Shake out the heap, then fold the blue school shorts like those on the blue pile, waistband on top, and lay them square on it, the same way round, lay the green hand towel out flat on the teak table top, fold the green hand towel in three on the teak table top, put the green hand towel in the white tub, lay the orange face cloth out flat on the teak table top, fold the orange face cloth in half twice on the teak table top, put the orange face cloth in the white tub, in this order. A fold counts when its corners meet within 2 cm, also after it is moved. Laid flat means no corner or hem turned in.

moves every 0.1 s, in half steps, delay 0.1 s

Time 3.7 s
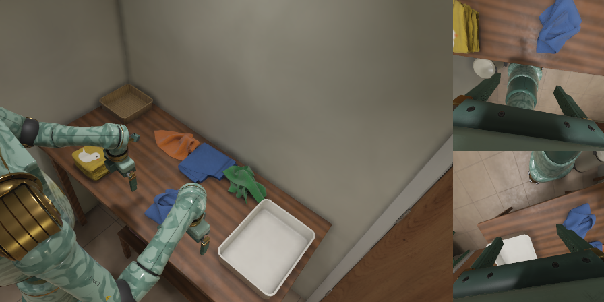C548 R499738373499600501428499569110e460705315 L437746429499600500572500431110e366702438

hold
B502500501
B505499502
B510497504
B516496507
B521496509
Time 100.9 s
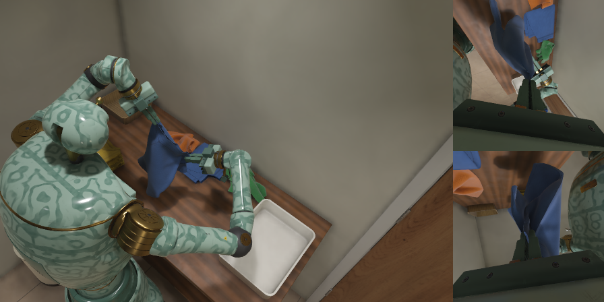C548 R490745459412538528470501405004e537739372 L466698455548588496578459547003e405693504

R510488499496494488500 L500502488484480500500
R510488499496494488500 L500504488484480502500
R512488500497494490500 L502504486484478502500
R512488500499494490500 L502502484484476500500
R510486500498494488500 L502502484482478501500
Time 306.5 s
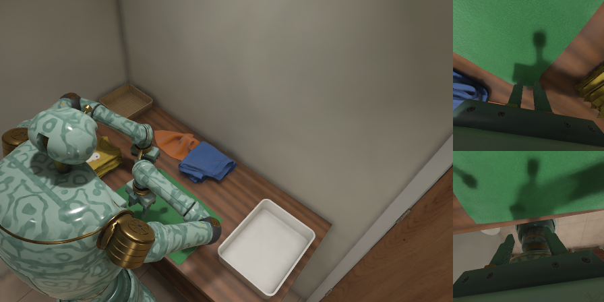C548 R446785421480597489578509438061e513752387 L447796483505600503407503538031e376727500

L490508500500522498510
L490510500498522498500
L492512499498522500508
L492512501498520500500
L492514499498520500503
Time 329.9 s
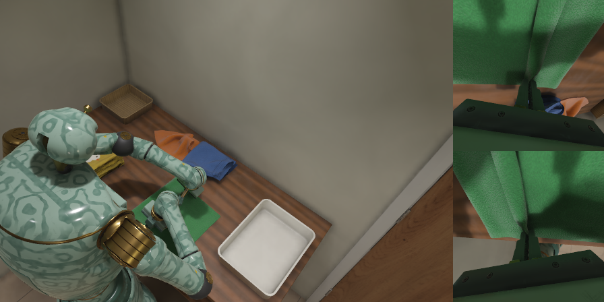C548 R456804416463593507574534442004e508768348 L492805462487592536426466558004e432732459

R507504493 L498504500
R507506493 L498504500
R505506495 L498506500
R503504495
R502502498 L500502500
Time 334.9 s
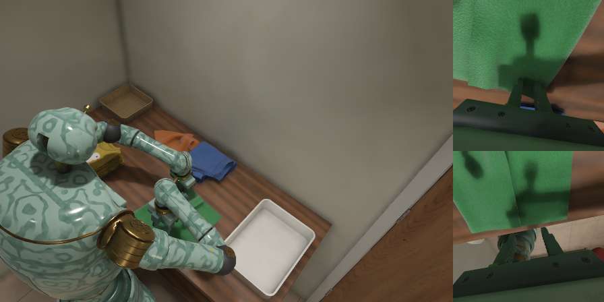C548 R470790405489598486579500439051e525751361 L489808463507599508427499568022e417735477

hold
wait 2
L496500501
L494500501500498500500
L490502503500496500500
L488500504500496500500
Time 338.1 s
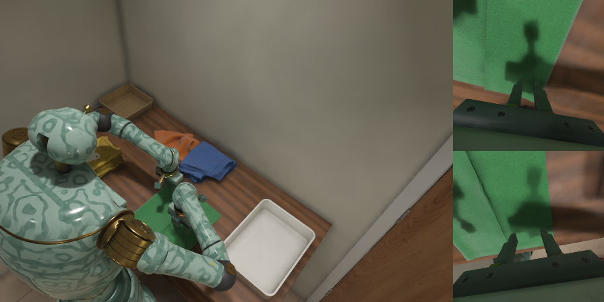C548 R491796410495600494578500438048e525752349 L474800456503600504419500559022e409731487

R536518521505500495500 L480500450496502503500
R531520520505500495500 L481504454496502503500
R529520520505500495500 L482512460496502503500
R525522518506500497500 L484518464496504503500
R516524512504500497500 L488522475496502503500
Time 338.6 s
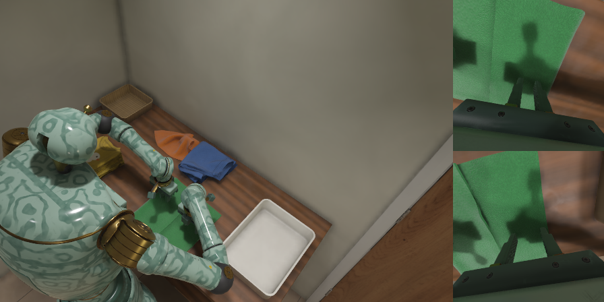C548 R500802416499600498578500438048e522755348 L469802445500600501421500561022e410733485

R507524505504500497500 L494522487
R503526504 L497524494
R500522502e483516494 L498524498
R500512498 L498516500
R500504498
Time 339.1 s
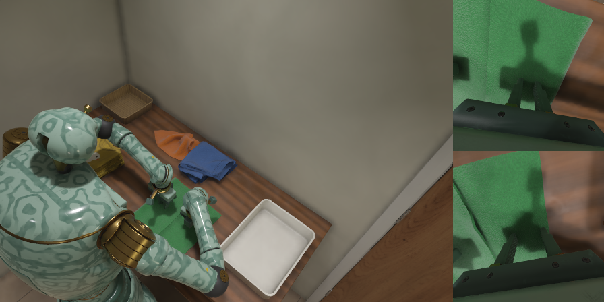C548 R501808417500600500578500438048e519758347 L468808443500600500421499561022e410736483

L500500500500502500500
hold
hold
hold
R498500500500498498500
R498502500
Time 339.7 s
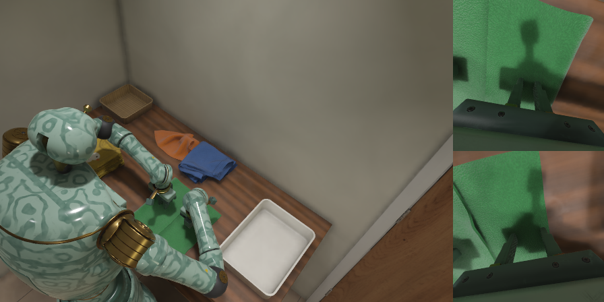C548 R501808417500600500579500438048e519759347 L468808443500600500421499562022e410736483

hold
R500502498
R500504498
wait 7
L502500498
hold
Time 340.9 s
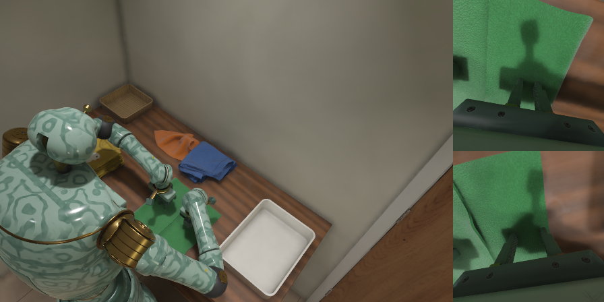C548 R501808417500600500579500439048e519759347 L468808443500600500421499562022e410736483

hold
L500502500
hold
hold
hold
L498500500498500498500
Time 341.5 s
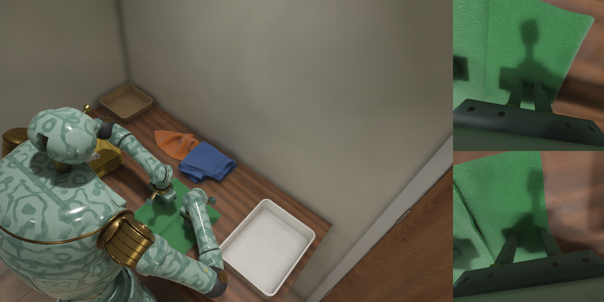C548 R501808417500600500579500439048e519759347 L468808443500600500421499562022e410737483

L496500503
L495500505
L493500505
L493502505
L491502507
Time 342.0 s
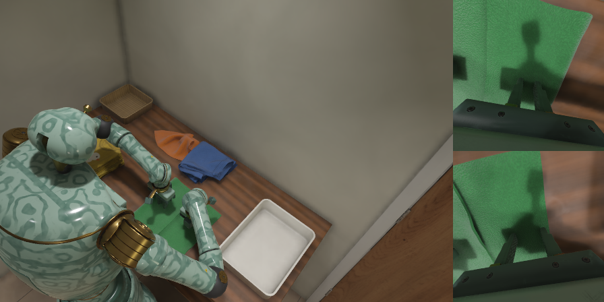C548 R501808417500600500579500439048e519759347 L467808444501600499421501562022e408737484

L489500508
L489500508
L491502505
L493502505
hold
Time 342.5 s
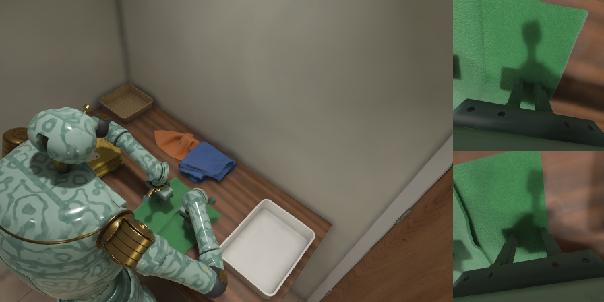C548 R501808417500600500579500439048e519759347 L464808445501600499421501562022e406737486

hold
hold
R500494498 L498488500
R500484498 L498474500
R500480500 L500468502502500500500
R502480502 L504470501
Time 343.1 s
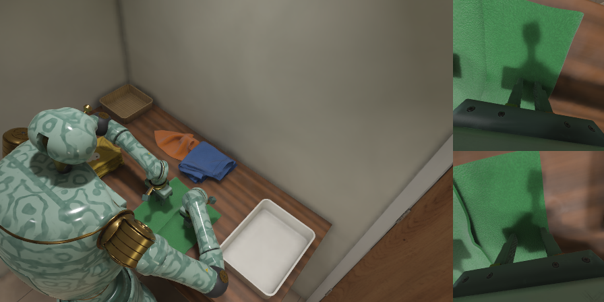C548 R501806417500600500579500439048e520757347 L464805446500600500421501562022e406734487

R505484507500502500500 L509476505502500500500
R510488515 L516480512
R520490527 L526484522502500500500
R528490536 L533488531504500497500
R530494540502500500500 L537492533
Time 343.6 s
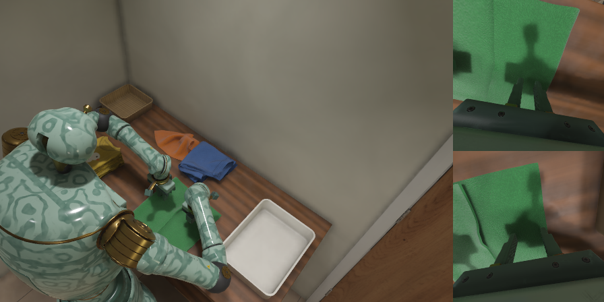C548 R504803421501600500578499438048e522756352 L469799450501600502421500562022e408730487

R533496542 L542494534504500497500
R533498542504500497500 L544498534
R533502542e491508532 L544502534504500497500
R530504540502500498500 L541506532
R528506536504500497500 L539510531501500496500
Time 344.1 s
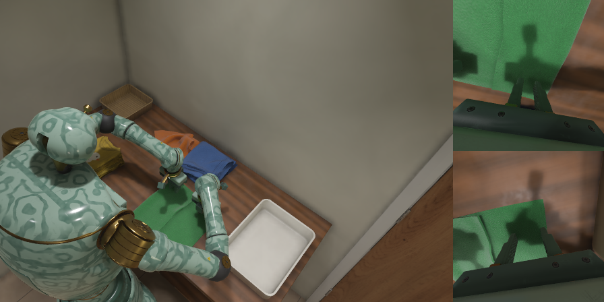C548 R513803433501600501579500438048e520756361 L480799459502600504421499562022e414730483

R523506529 L532512525503500495500
R515508520502500498500 L522514515
R510512511502500498500 L513518508
R505516505 L507522503
R500518502 L502526502
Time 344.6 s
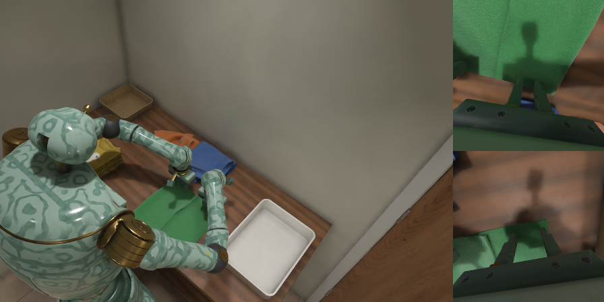C548 R518806439503600503579500438048e519757365 L487803464504600505421500562022e416733479

R500518500 L500526500
R500512498 L500516500
hold
hold
hold
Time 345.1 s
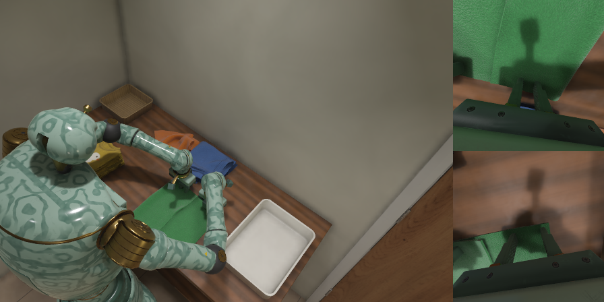C548 R518808439503600504579500438048e518758365 L487808464504600506421500562022e417735478

hold
hold
hold
R500504500
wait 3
L500502500
L502504498
L502504498
hold
hold
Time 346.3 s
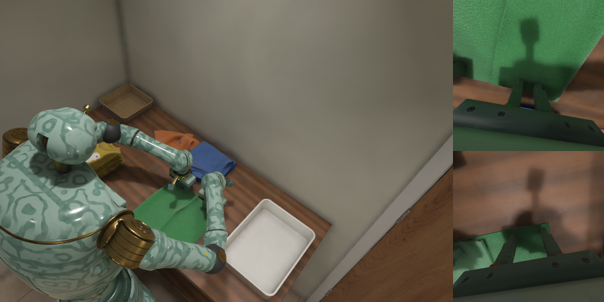C548 R518808439503600504579500438048e518758365 L488808464504600506421500562022e417735477

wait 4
L498500502498500500500
L497500505
L495502507500498500500
L495502509500496500500
L495500509500496500500
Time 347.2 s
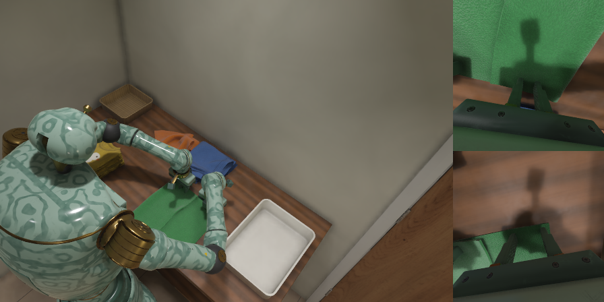C548 R518808439503600504579500438048e518758365 L487808465504600505420500561022e416736478

L493500509500496500500
L493502509
L495502509500498500500
L497500507500498500500
L497500505500498500500
